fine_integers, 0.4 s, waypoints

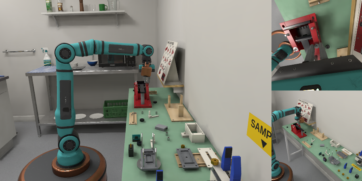R 570 303 143, 0 2 -100, 98 18 0, 17. Camera 761 -1204 490, -17 95 -26, 98 17 -3
56954,30321,14326,-20096,-23997,-218,1689

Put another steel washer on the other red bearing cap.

57010,30333,13341,-20094,-24004,-221,0
